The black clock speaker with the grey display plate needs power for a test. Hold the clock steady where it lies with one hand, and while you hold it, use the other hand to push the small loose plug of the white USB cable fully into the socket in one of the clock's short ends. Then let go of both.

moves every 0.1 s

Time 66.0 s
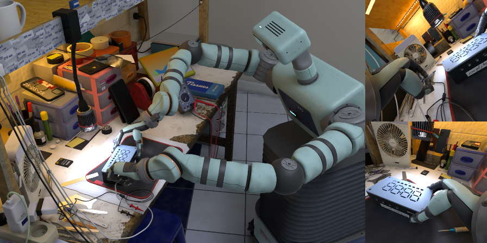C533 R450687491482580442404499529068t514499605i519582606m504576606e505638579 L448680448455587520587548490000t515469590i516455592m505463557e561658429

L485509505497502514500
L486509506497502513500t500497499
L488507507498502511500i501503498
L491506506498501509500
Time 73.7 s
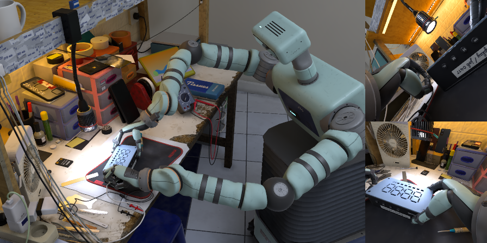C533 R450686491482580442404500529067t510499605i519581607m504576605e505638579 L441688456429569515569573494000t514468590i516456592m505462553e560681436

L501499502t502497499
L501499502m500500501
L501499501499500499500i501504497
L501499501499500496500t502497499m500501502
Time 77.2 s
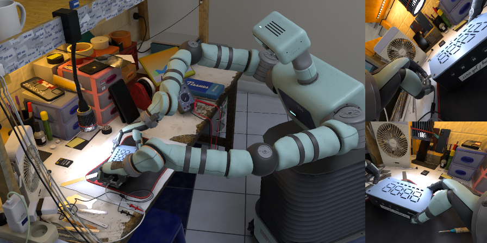C533 R450686491482580442404499529067t512499605i520581607m504576605e505638579 L441688455470595506595530488000t515469591i516455592m506463559e550661449

L502499501499500495500
Rt501546495i497471500
hold
hold
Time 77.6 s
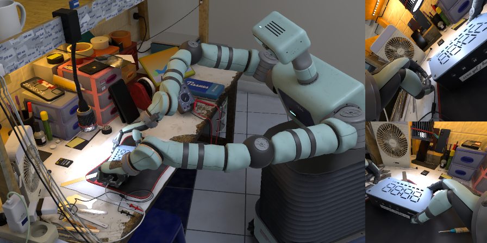C533 R450686491482580442404499529067t511499605i519581607m504576605e505638579 L441688455473596505595527488000t515469591i516455592m506463559e548658453

L503500500501499506500
L503500500503500512500t501495498i501505497m500500499
L504500500504500514500i501506497m500500497
L503500500504500513500t501494497i501507496
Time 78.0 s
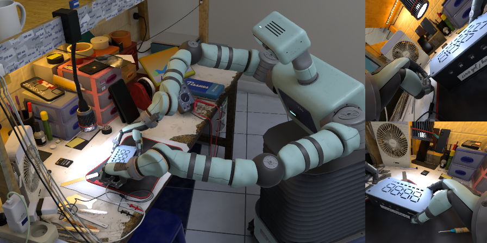C533 R450686491482580442404499529067t511499605i519581607m504576605e505638579 L441688455457590509590543490000t515469590i516456592m506463558e553665443

L502499501504501513500t501493497i502508495m500500497
L502499501503500513500m500500497
L503500501503500513500t501496498i501505496
L503500502504501512500i501505497m500500498
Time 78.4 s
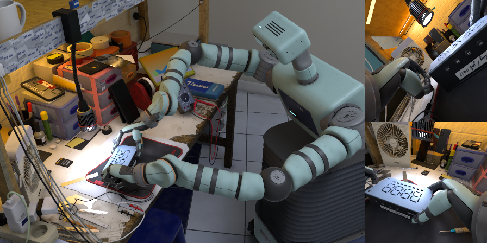C533 R450686491482580442404499529067t511499605i519581607m504576605e505638579 L441688455441579513579560492000t514468590i516456592m506463554e558672436

L502499501504500512500m500499498
L502499501503500512500t501495498i501507496
L502500501503500512500t502493497
L502500502503500511500t501496499i501505497
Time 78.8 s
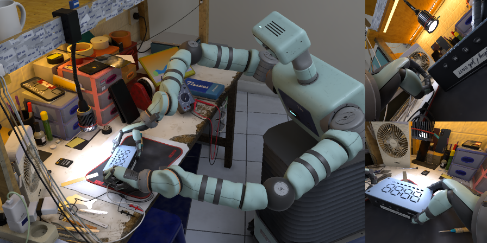C533 R450686491482580442404499529067t511499605i519581607m504576605e505638579 L441688455429568516568573495000t514469590i516456592m506462553e561680435

L502500503502500507500
L501500503502499504500
L501500503502499502500t501494498i501506496
L502500504501499502500t502493497i502507495
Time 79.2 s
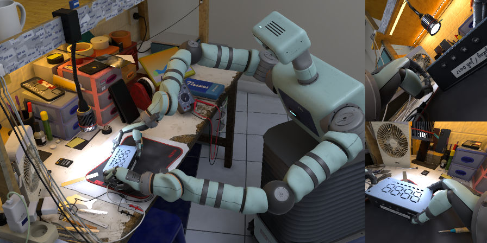C533 R450686491482580442404499529067t511499605i519581607m504576605e505638579 L441687455423562518563578498000t514469591i516456592m506462553e561685437

Lt502492496i502508494
Li501510494
Lt502492496i500510493
hold
